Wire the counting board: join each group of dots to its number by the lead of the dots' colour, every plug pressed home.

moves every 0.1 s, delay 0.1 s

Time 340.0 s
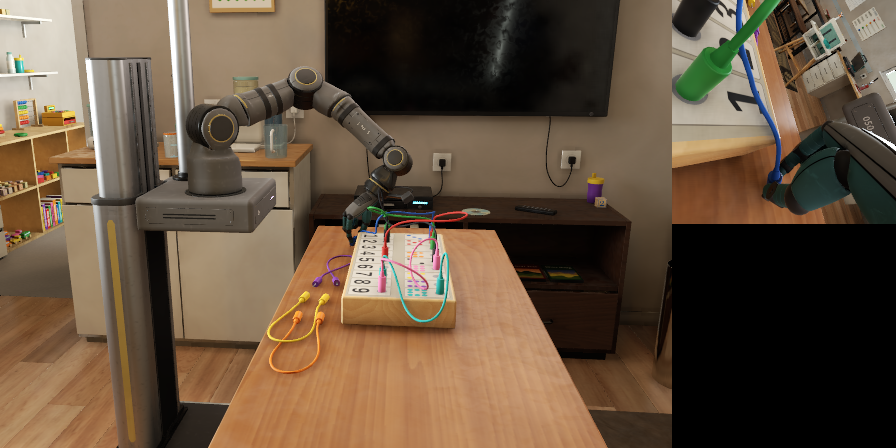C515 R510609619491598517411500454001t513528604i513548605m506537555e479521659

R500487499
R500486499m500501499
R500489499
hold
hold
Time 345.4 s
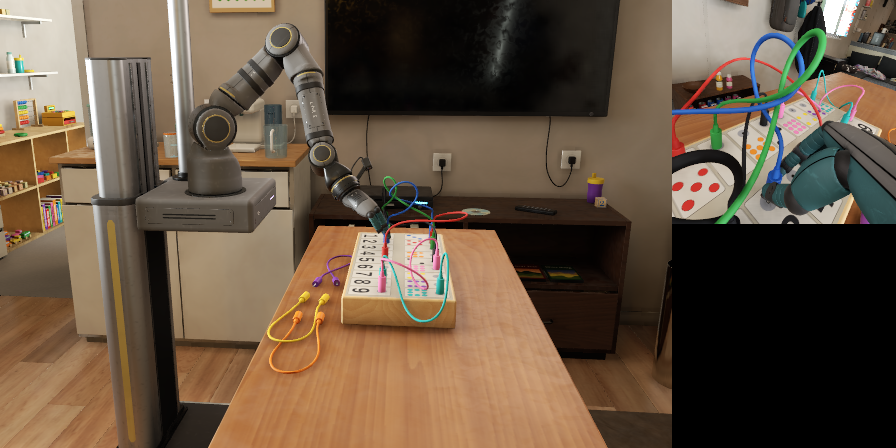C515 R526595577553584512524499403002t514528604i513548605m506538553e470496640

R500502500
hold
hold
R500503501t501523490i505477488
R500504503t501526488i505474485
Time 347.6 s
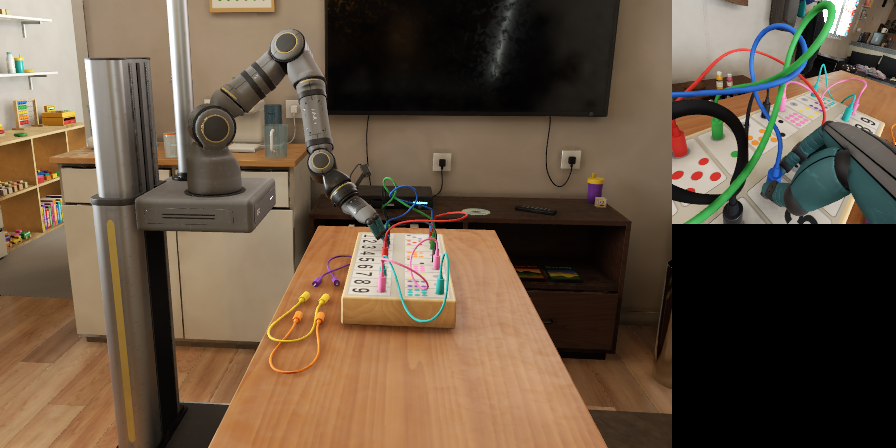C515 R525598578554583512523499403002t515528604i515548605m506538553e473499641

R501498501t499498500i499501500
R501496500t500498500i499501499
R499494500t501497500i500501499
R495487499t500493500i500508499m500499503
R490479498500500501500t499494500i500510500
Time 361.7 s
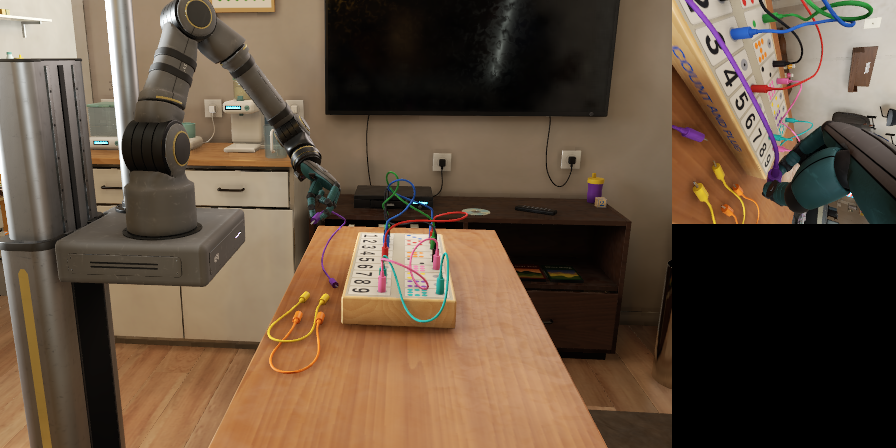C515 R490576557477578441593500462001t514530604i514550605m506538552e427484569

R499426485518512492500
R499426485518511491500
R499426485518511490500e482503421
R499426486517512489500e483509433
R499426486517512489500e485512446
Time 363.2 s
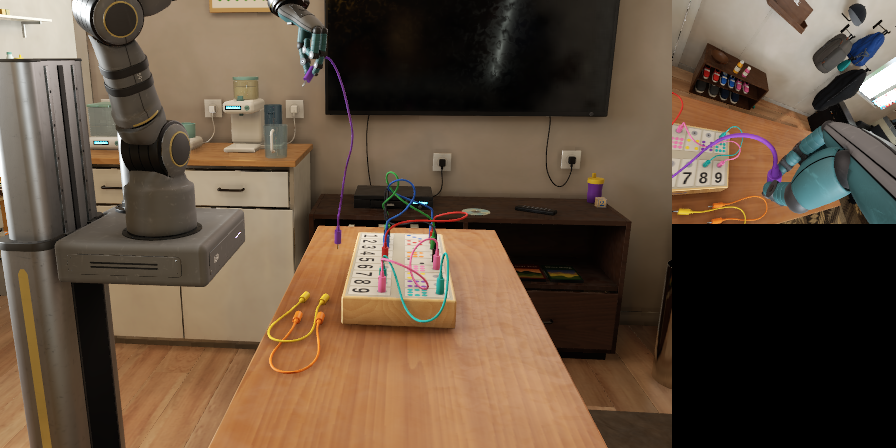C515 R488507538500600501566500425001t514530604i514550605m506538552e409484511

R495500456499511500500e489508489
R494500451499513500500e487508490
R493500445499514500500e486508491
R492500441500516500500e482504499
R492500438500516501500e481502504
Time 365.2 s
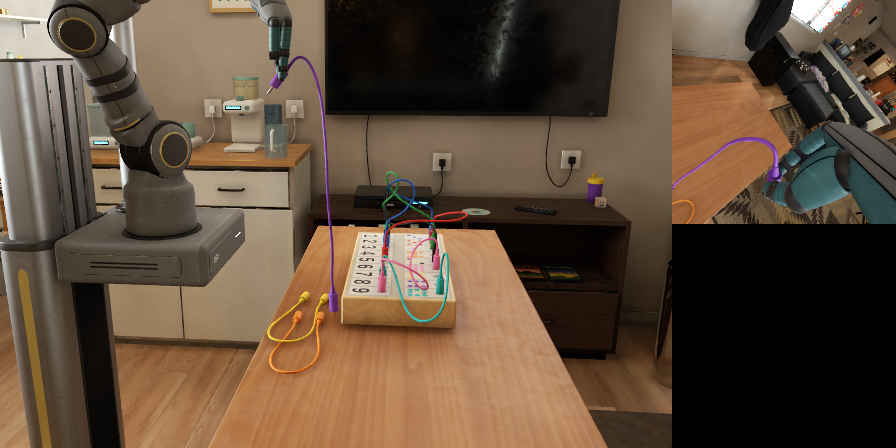C515 R479507478500600500517500401001t514530604i514550605m506538552e399488508

hold
hold
hold
hold
hold
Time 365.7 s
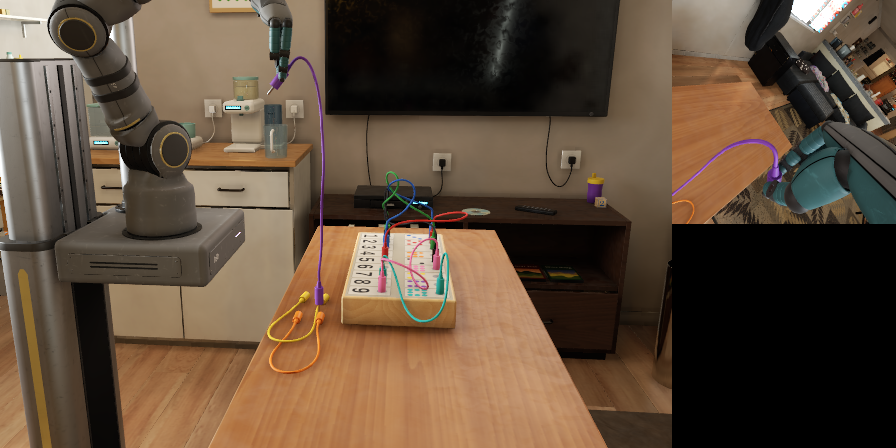C515 R479507478500600500517500401001t514530604i514550605m506538552e399488508

R501500501
hold
hold
hold
hold
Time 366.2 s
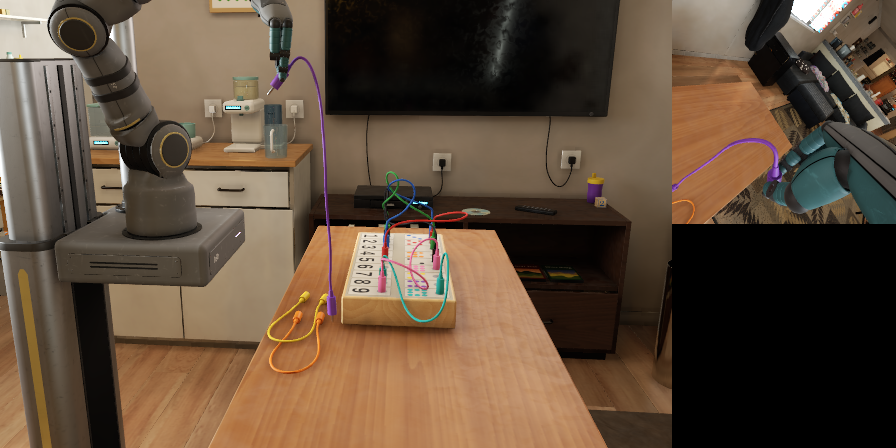C515 R479507478500600500517500401001t514530604i514550605m506538552e399488508

hold
hold
hold
hold
hold
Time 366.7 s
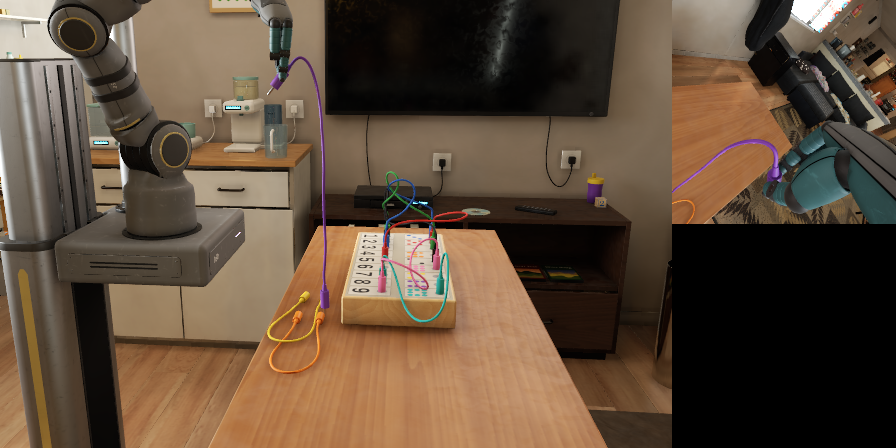C515 R479507478500600500517500401001t514530604i514550605m506538552e399488508

hold
hold
hold
hold
Rt501515494
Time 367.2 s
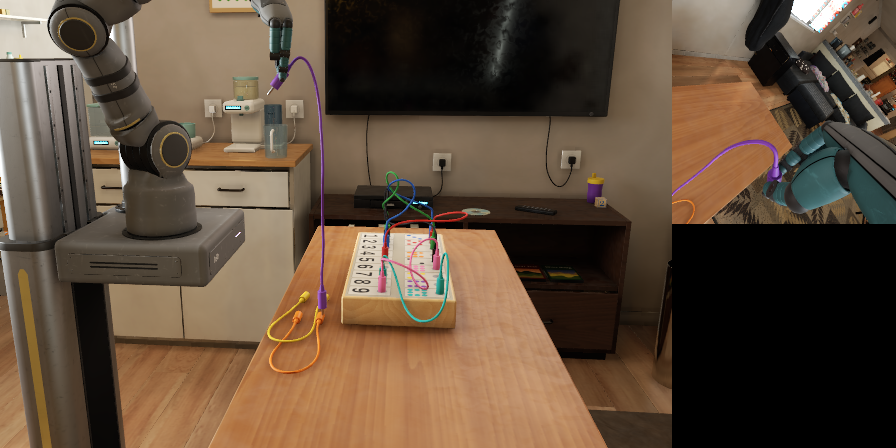C515 R479507478500600500517500401001t514530604i514550605m506538552e399488508

hold
hold
hold
hold
hold
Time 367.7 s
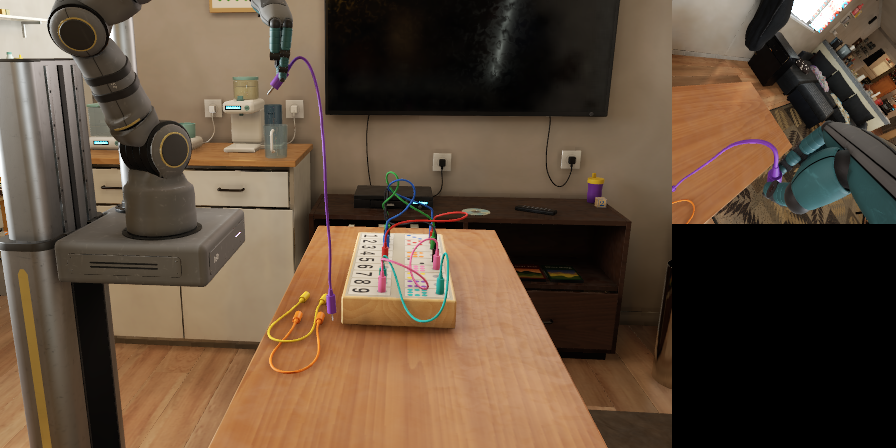C515 R479507478500600500517500401001t513530604i514550605m506538552e399488508

hold
hold
hold
hold
R499512504500500498500
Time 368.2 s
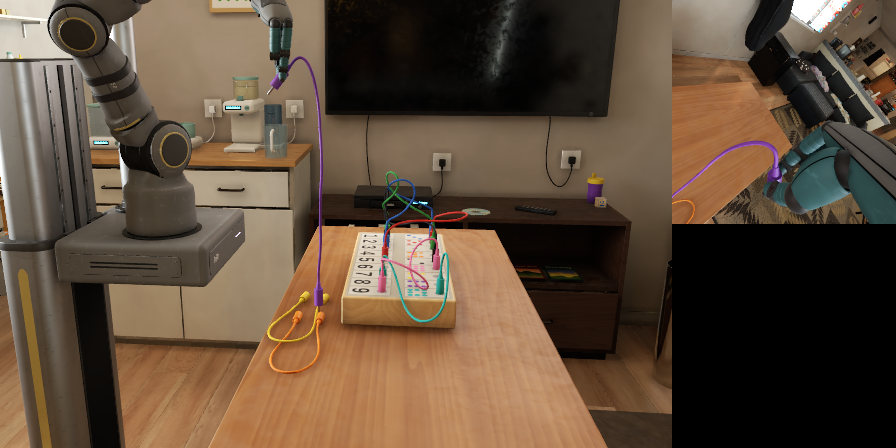C515 R479507478500600500517500401001t513530604i514550605m506538552e399488508

R497526509501500495500
R498543513501500491500e474517489
R500553515502500488500e472521487
R506559518502501486500e476520488
R512560524503502485500e483515492
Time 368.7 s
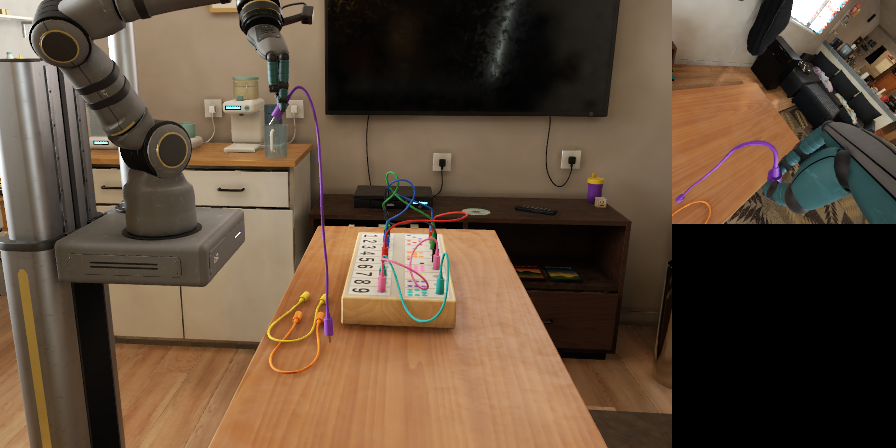C515 R479520482510600501517500401001t513530604i514550605m506538552e393492506

R520553534503503486500e496504497
R527544543503505486500e510493502
R532536550502506487500e523484508
R535530553502507487500e533477513
R536528554502507488500e540474520
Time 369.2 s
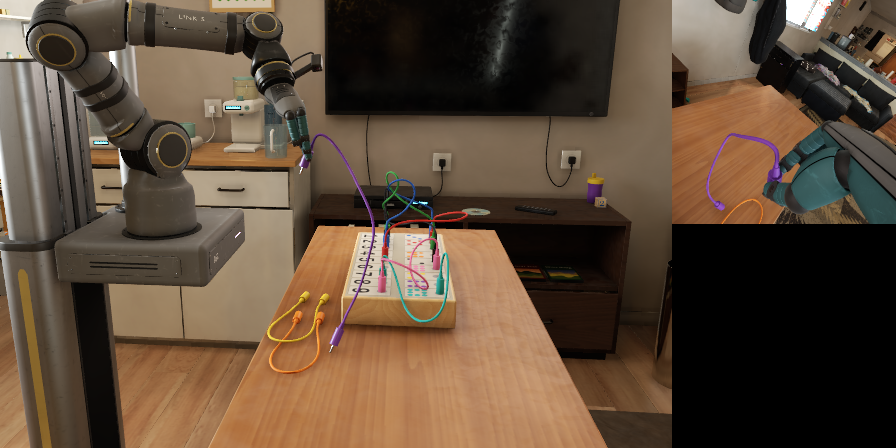C515 R489539497529596503511500401001t513530604i514550605m506538552e392493505

R536527554502507488500e545472528
R536528554501507488500e548471538
R536530553501507488500e550473550
R534534551500506488500
R533539549500506489500
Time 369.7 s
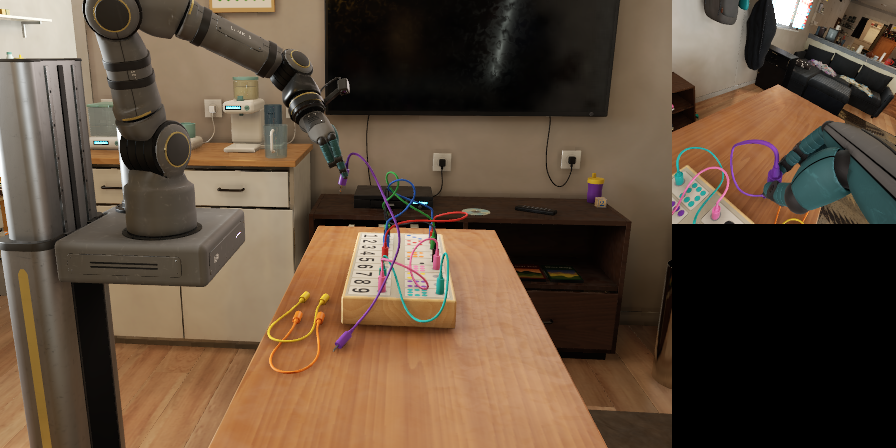C515 R503551518544590500501500400001t513530604i514550605m506538552e410482517

R531542547500506489500
R530544545500506490500
R529546543500506490500
R528548541500505491500
R523549534500504492500e530539577
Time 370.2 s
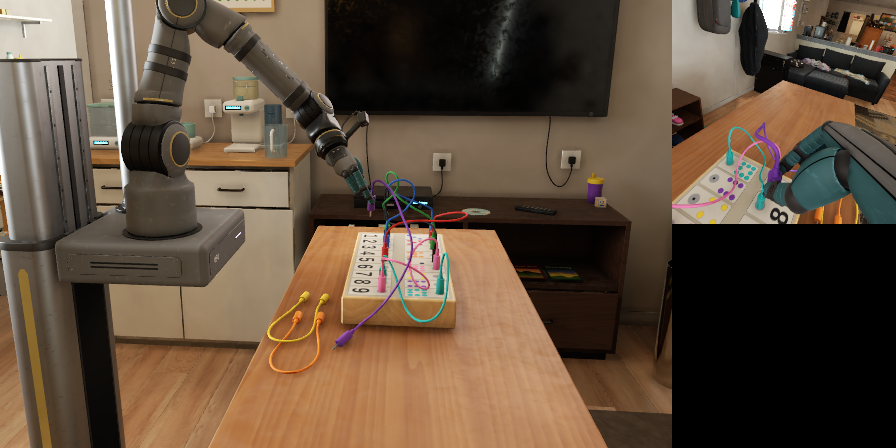C515 R517569538557582495492499400001t513530604i514550605m506538552e430482562

R518548527500503494500e523543567
R511545516e516542555
R506541508e511539544
R503534503501500499500e507533533
R501527500t503515495e504527524
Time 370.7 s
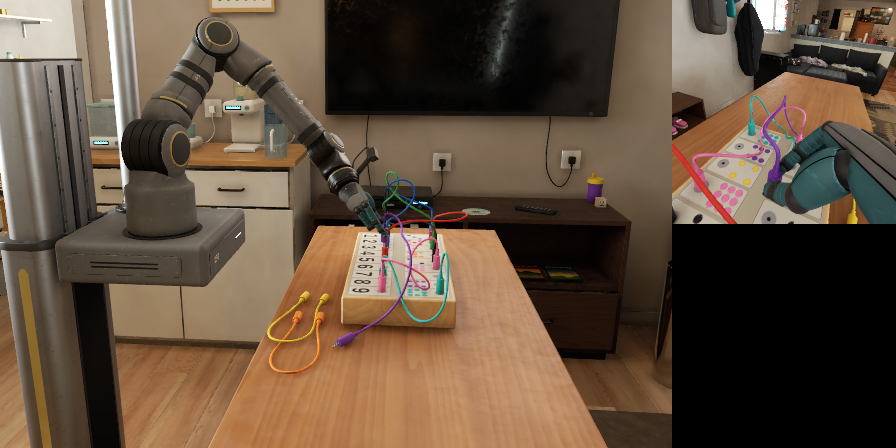C515 R522586546561579493489500401001t513530604i514550605m506538552e437496582

R500517500
R500508499
hold
hold
hold
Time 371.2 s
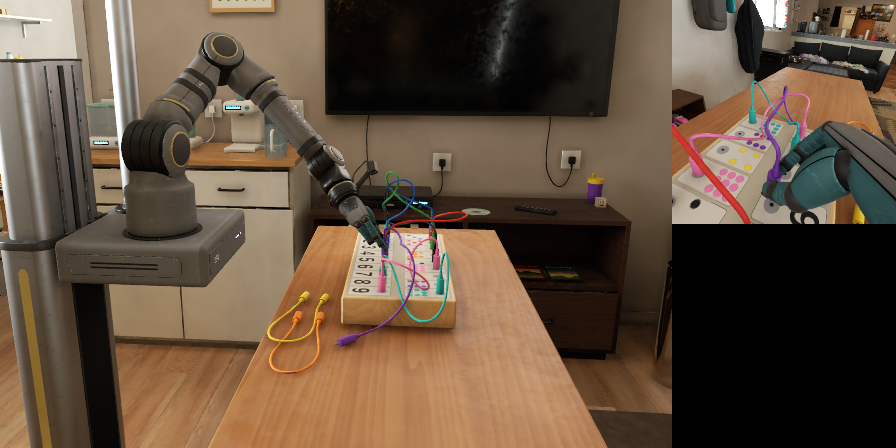C515 R522591546561579493489500401001t514530604i514550605m506538552e438503588

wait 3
R500499498
hold
hold
R500500499
hold
hold
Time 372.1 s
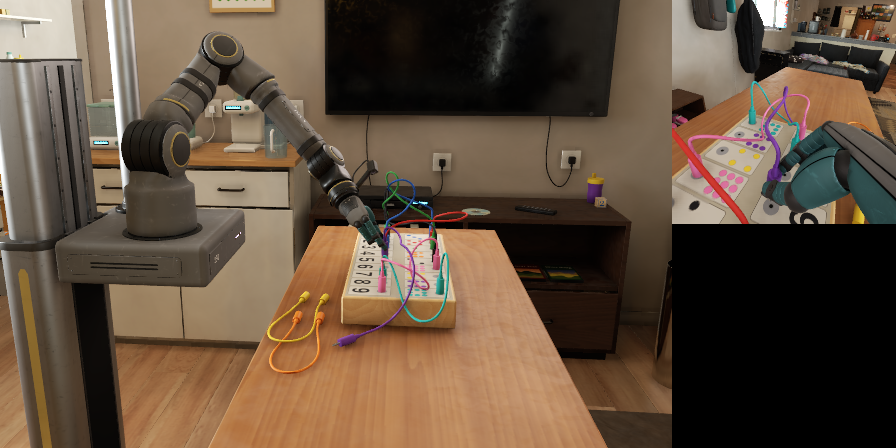C515 R522591546561579493489500401001t515530604i514550605m506538552e438502588

R500502499
R499503499t500515494i502484493
R499504498e499507507
R499504498e498508508
Re498508508
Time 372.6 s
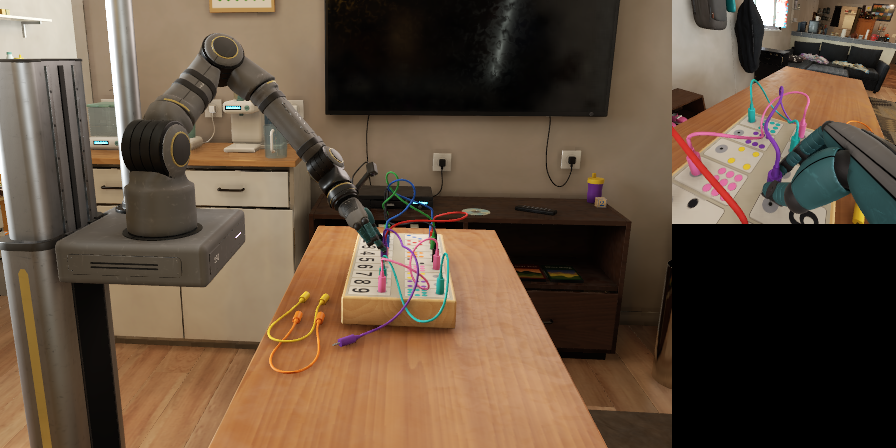C515 R522592546561579493489500401002t514529604i513549605m506538552e438503589

R500502499
hold
hold
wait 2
Re498504504
hold
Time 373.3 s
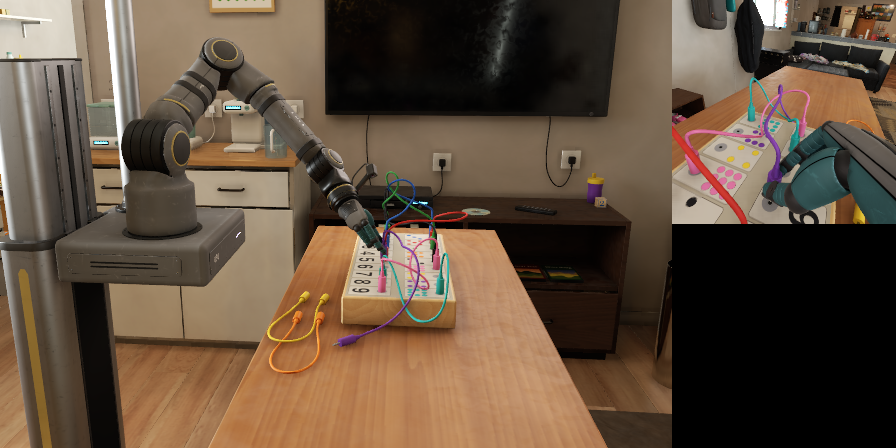C515 R521593546561579493489500401002t514529604i513549605m506538552e438505591

R501500499
Re498505504
hold
hold
hold
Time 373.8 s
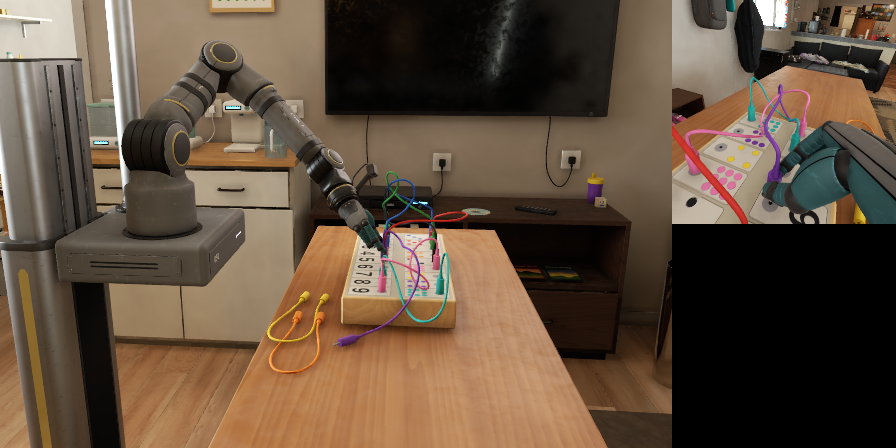C515 R522593546561579493489500401002t514529604i513549605m506538552e437507592

hold
hold
hold
R501499498500500501500
R501499498500500502500e501501500
R501502498e502503501
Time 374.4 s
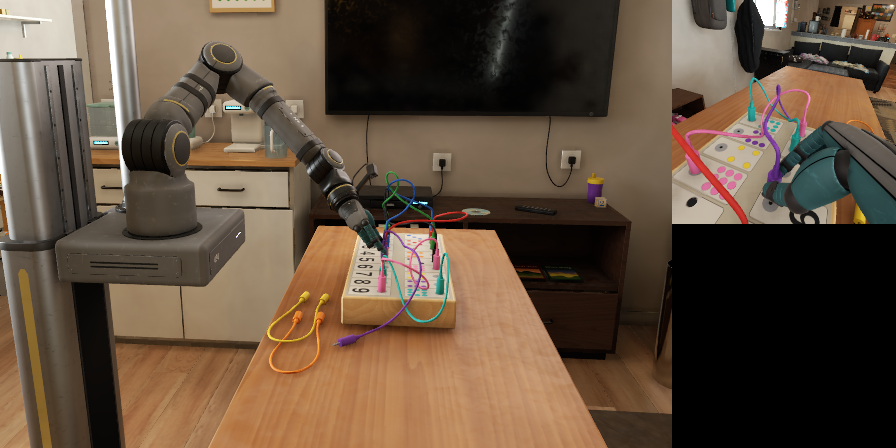C515 R522593545561579493489500401002t514529604i513549605m506538552e437507592

R501505498e501507504
R500507499e501509505
R500507499e501510506
R500505499
hold
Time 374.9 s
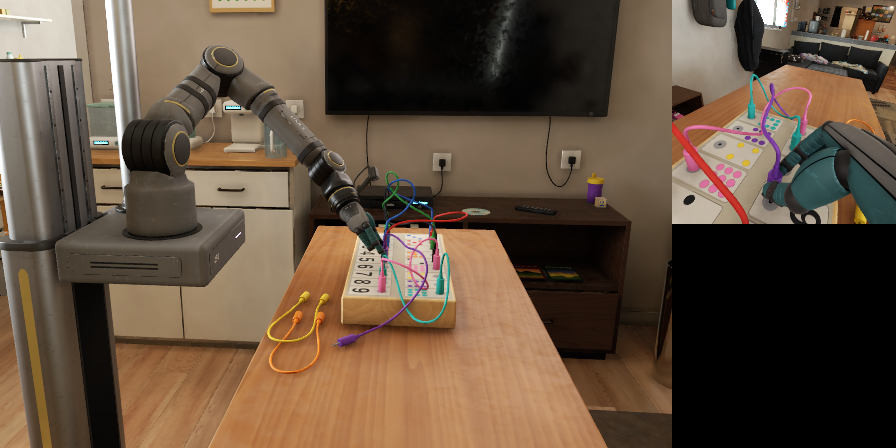C515 R522595545560580493489500401002t514529604i513549605m506538552e437509594

hold
hold
hold
R501502500t500519493i504482492
R501503502t501526488i505475487
R501505502e499508504
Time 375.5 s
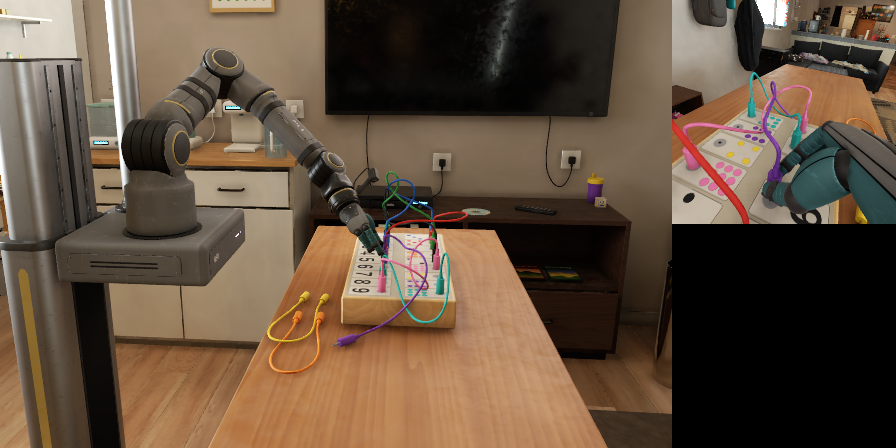C515 R522595545560580493489500401001t514529604i513549605m506538552e437510594

R501506502t501526488i505474487e499510506
R501508501i505474486e499511506
R500508500e500510505
R500510500e501510505
R501510500e501511505
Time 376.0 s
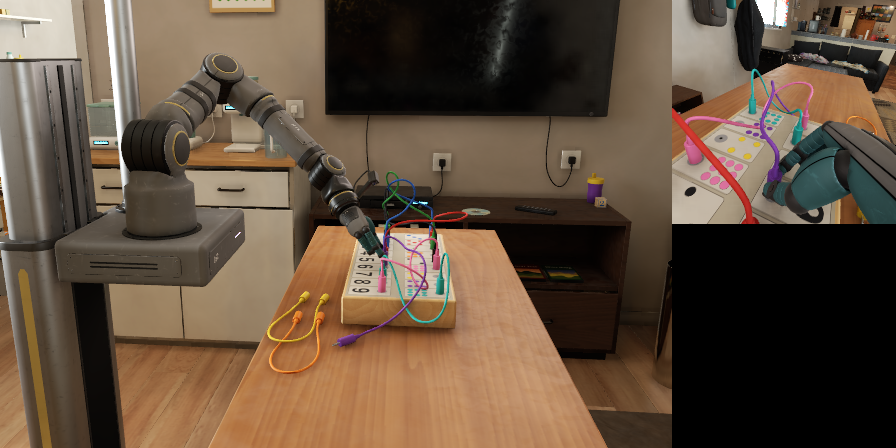C515 R522597546560579493489500401001t514530604i514549605m506538552e436513596

R502511500
R502510500
hold
R502508500t502527487i504475487
hold
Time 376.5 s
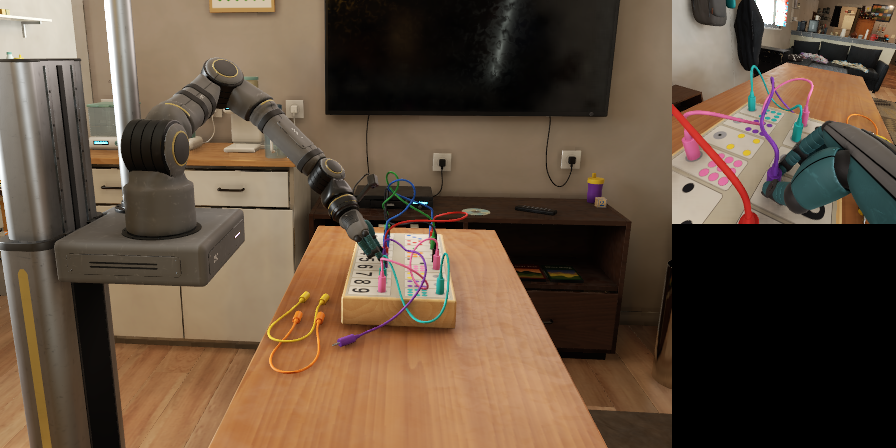C515 R522598546561579493489500401001t515530604i514549605m506538552e436515597

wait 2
R502504500t500514495i502486495
R502501500t500499500i500499500
R502499500i500501500
R502497499t499498500
R502495499t500498500i500501499
R500493499t500497500i500501499
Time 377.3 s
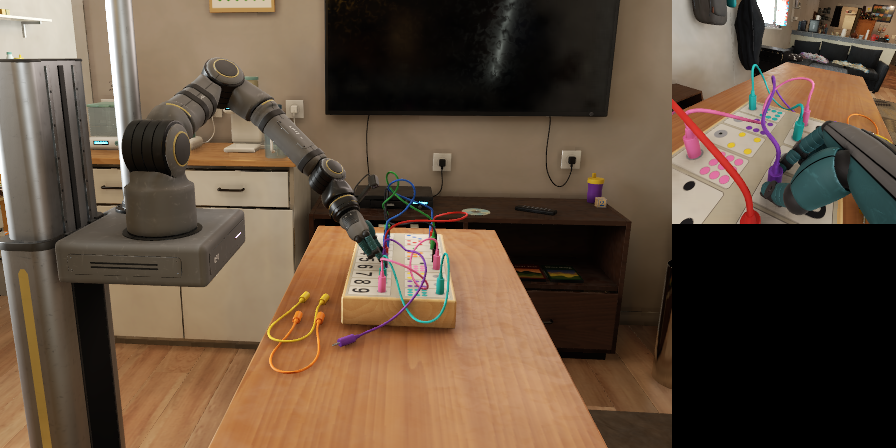C515 R522599546560580493489500401004t515528604i514552606m506538552e436515597

R495488500500500501500t499492500i499507500m500499504
R489481501500500502500i499509500m500498506
R489477500501500508500t499495500i499505500m500499507
R493476499502500513500t498498500m500500505
R498477499502501519500t499499500m500500504
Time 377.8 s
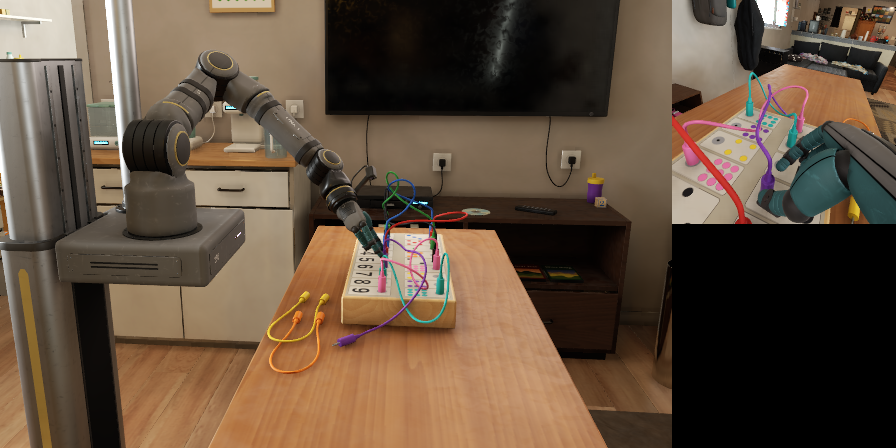C515 R520593547558581493489500401015t514521604i513560605m506536558e433510596

R502478499502500522500
R503478499503500523500
R504478498503500523500
R503478498503500521500
R503479498503500519500
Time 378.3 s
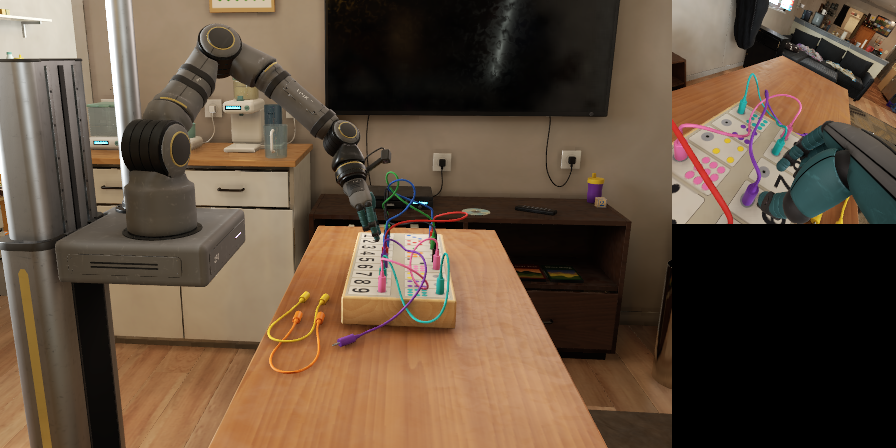C515 R519585547533594496489500401015t513520604i513559605m506536562e439498583

R503481498502500517500
R503484499502500514500
R502489499501500510500
hold
hold
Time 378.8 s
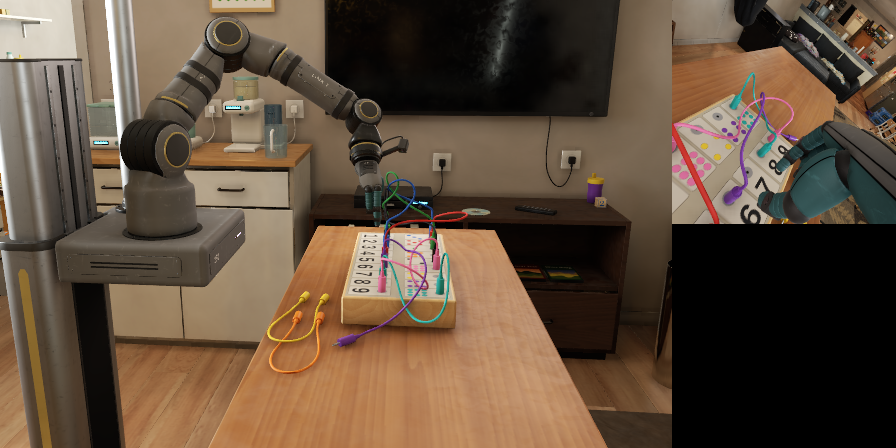C515 R519578547511599499489500401015t513520604i513559605m506536562e444496577

hold
hold
R499500491501496502500
R498500482501491505500
R496499471501486508500
R495499465500483510500
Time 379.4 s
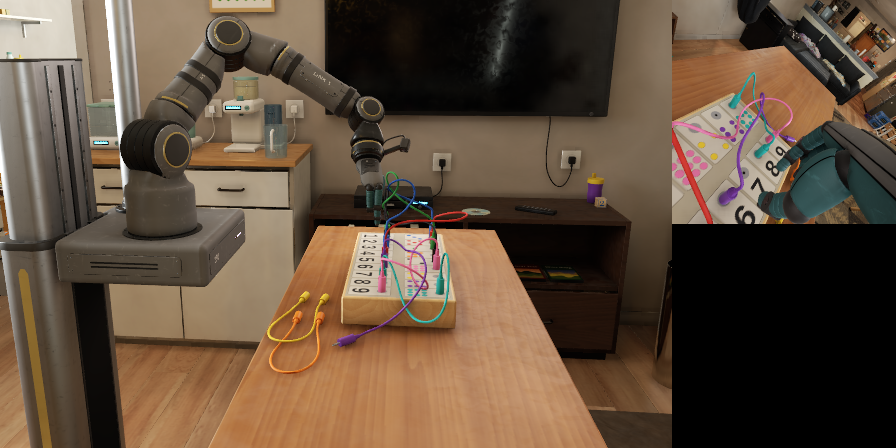C515 R519577545508600500492500400015t513520604i513559605m506536562e445495576

R495499462499481511500
R494499460499480511500
R494500459498479512500
R494500459498479512500
R494500460497479511500
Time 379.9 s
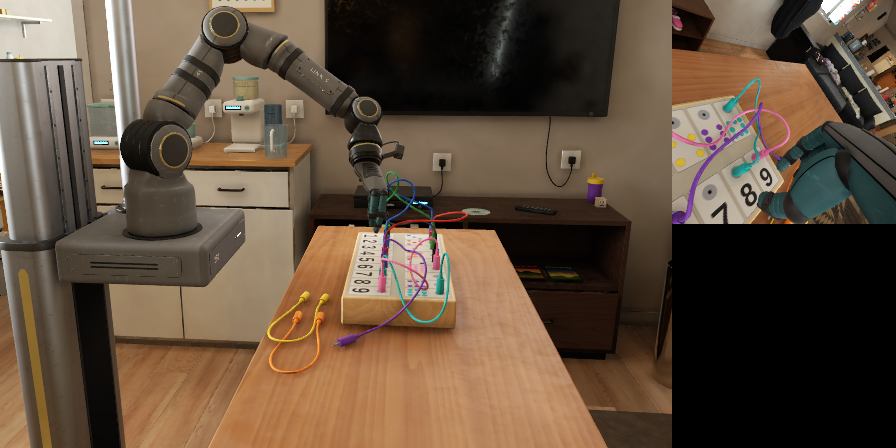C515 R516577530493600499518500402015t513520604i513559605m506536562e445491569

R494499460496480511500
R494499460496480511500
R493501460495479511500
R493507461494479510500
R493515461494479510500
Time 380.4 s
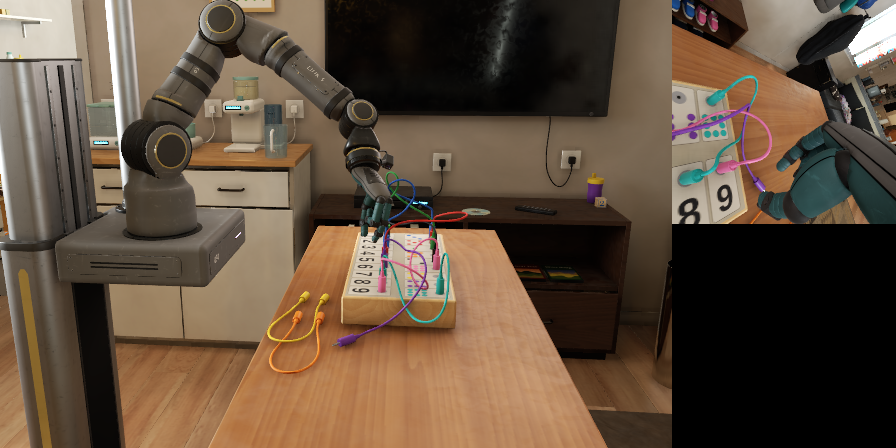C515 R513577513478597488547500412015t513520604i513559605m506536562e447488561

R494528463493480509500
R494541465494482508500
R493548469494484507500
R493550473495487505500
R492545479496491504500
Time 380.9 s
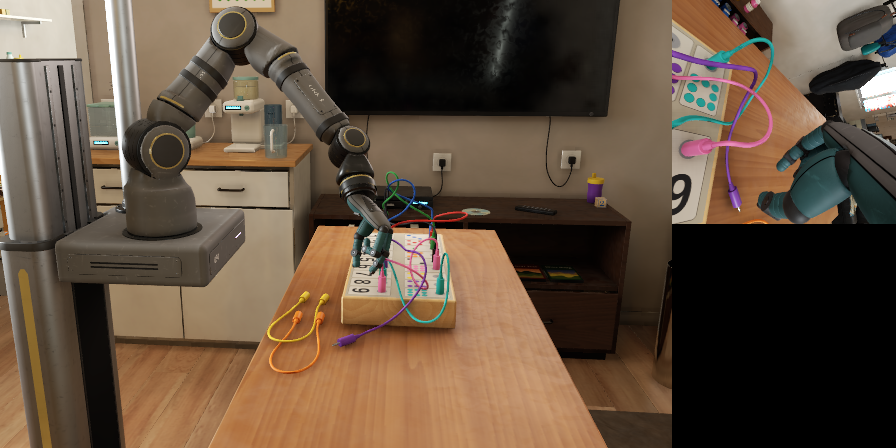C515 R511588499471592475567500426015t513520604i513559605m506536562e454493561

R491540483498494502500
R491533487
R492526489
R495517493
hold
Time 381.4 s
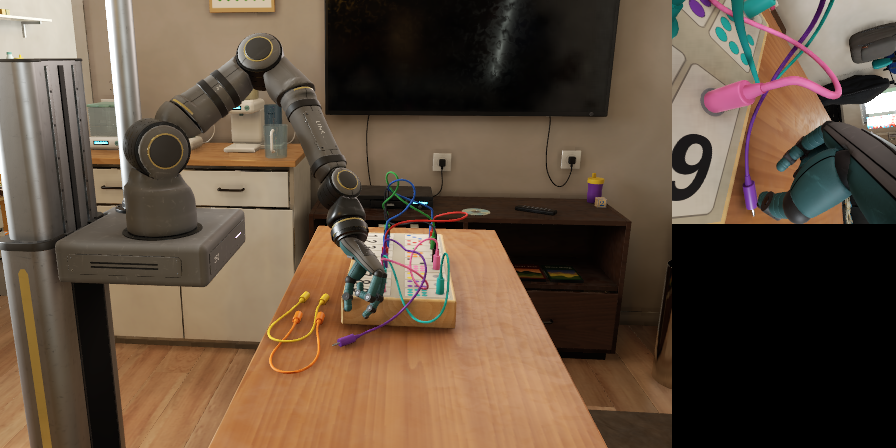C515 R507604492470590469573501432015t513520604i513559605m506536562e464505565

hold
hold
hold
R499505497501502499500
R497511494502505498500
R495517492502506497500
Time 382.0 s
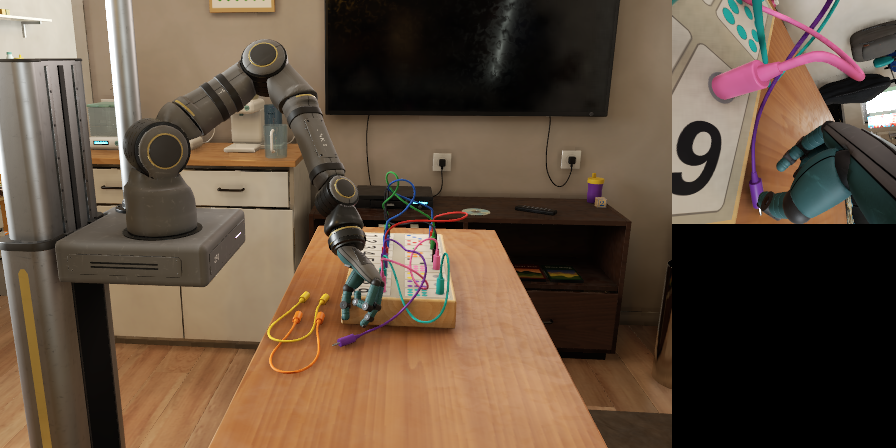C515 R507607491471591470573500431015t513520604i513559605m506536562e465507565

R494518491502506497500
R495517493
R495513494
R497509497
R498504498501500500500
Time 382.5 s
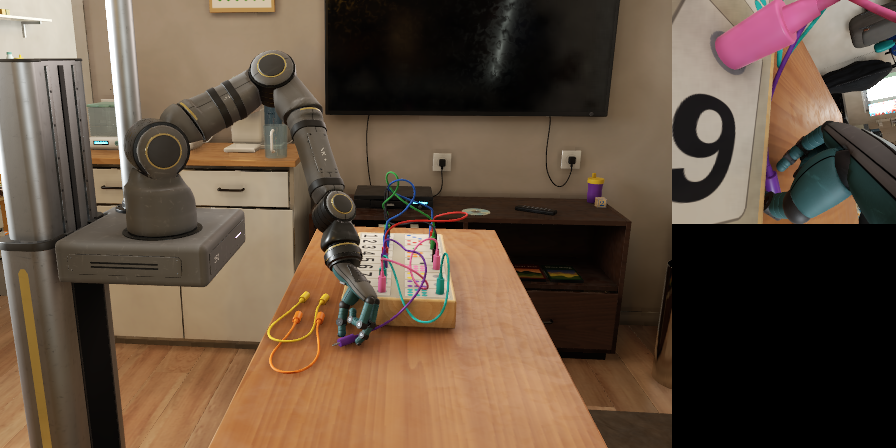C515 R505613489472592473568500427015t513520604i513559605m506536562e469513564

hold
hold
hold
Rt500503500i500498500
Rt500507499i500494499m500500498
Rt500508499i500493499m500500497
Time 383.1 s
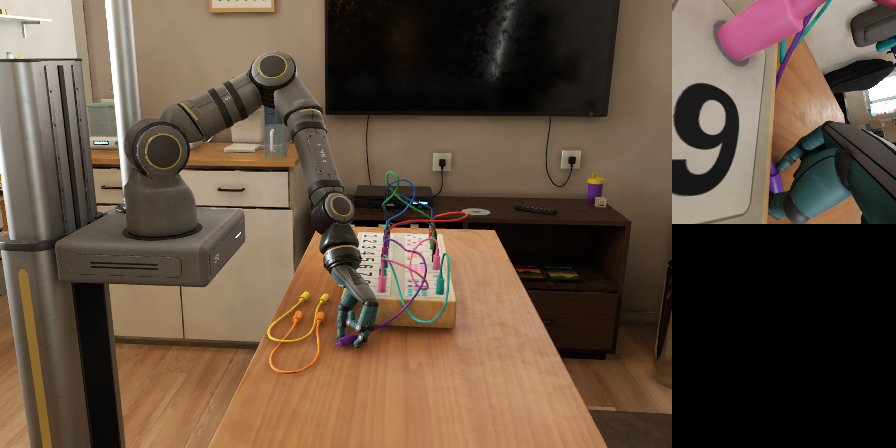C515 R504614488472592474568500427013t513521604i513558605m506536562e469513564

Rt501508498i501492498
Rt500508498i501492498m500500497
Rt499498501i499502501m499500503
Rt500500501i500501501
Rt501507498i501494498m500500501
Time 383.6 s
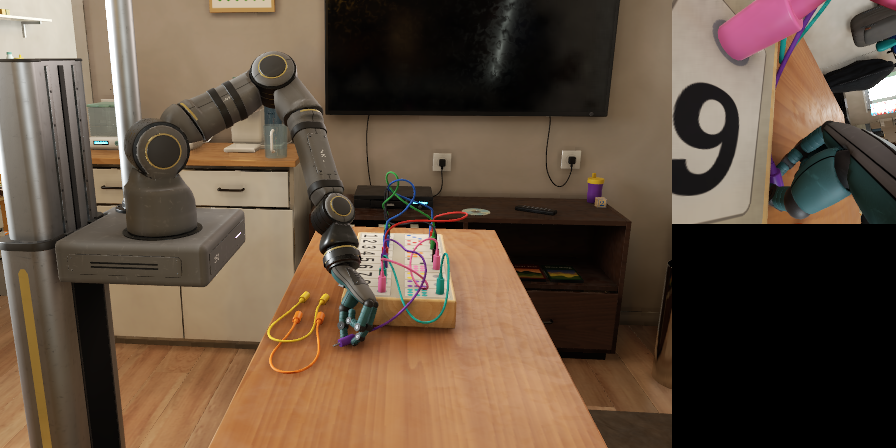C515 R504614488472592474568500427004t513527603i513553604m505536560e469513564

Rt502516494i503484494m500500497
R500498500i502485495m500500498
R501494501t500506498i500493498
R502490501t500496501i499503501m500500502
R503488501t499490501i499508501
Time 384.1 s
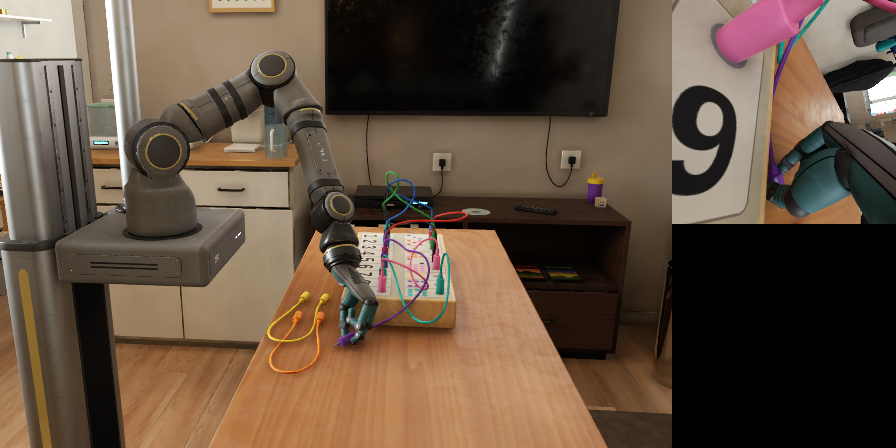C515 R504613489472592474568500427001t513529603i513550604m505536559e469512564

R502489501t500490501i500509501m500500502
R502492501m500500502
hold
Rt500499500i499500500m500501501
hold
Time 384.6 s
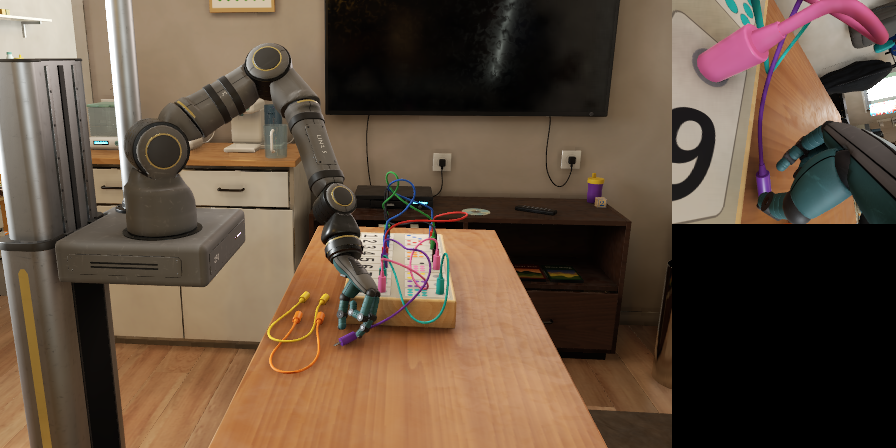C515 R505610489472592474568500427016t513519604i513559605m505537562e467509563

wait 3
R500500500
hold
hold
R500497500501504498500
R501494500503507497500
R502491500504511495500
R503490500505512494500
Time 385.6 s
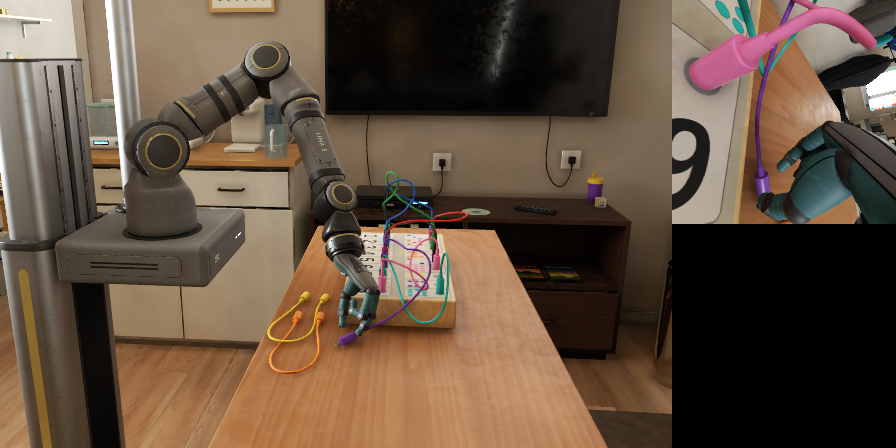C515 R505609490473593477565500424016t513519604i512559605m505537562e467508563

R503490500504512494500
R502491500504511495500
R502493500503510496500
R502494500502508496500
hold
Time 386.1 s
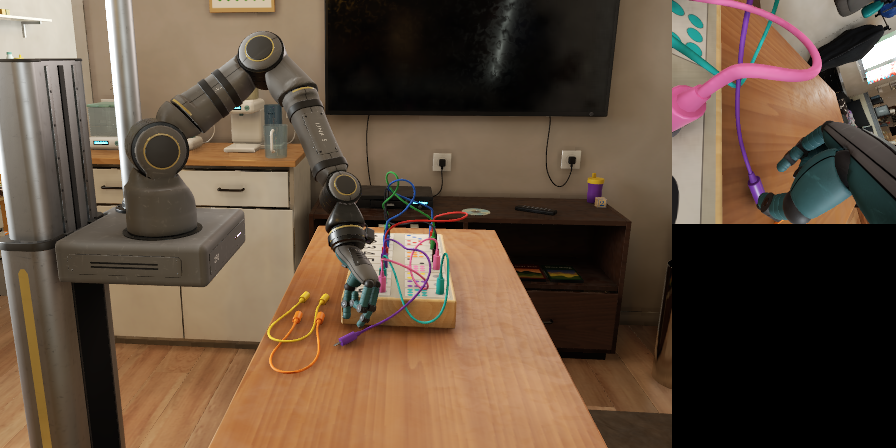C515 R506605490477596486552500415016t513519604i512559605m505537562e465503559

hold
hold
hold
R498507498
R497514497501501500500
R495520496
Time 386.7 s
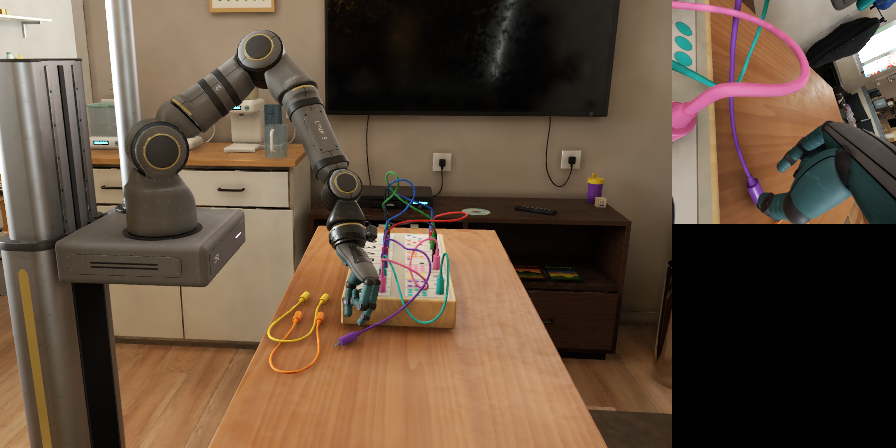C515 R507605490478597487550500413016t513519604i512559605m505537562e465503559

R496520496
R496517497
R497513498
R498508499
hold
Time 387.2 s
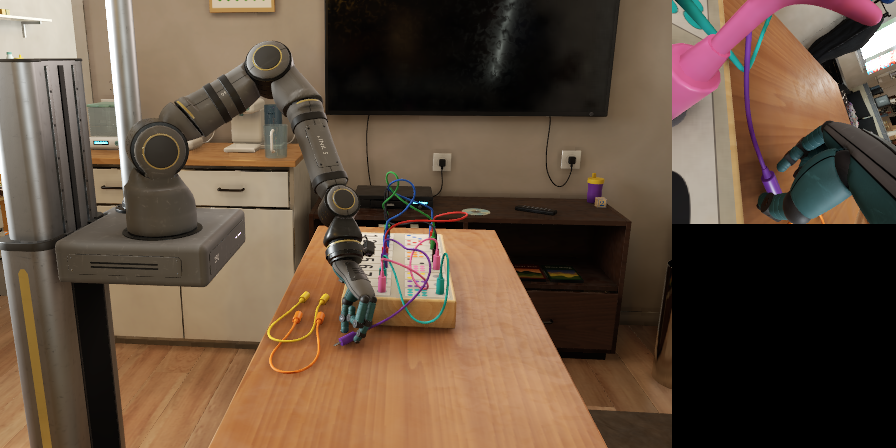C515 R505612489478597488549500413016t513519604i512559605m505537562e468508558

hold
hold
hold
Rt500504500i500495500
hold
Rt500504500i500495500
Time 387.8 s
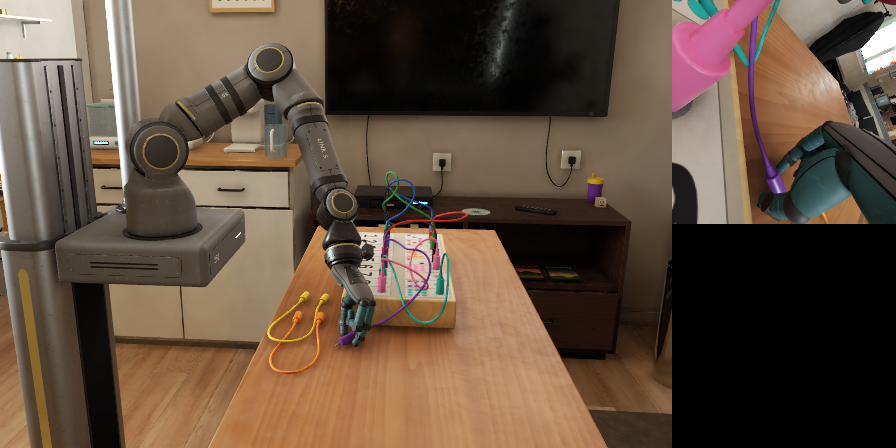C515 R505613489478597488549500413013t513521604i512557605m505537562e469509559

Rt500503500i501495500
Rt500503500i501495500
Rt500503500i501495500
Rt500503500i500495500
Rt500503500i500495500
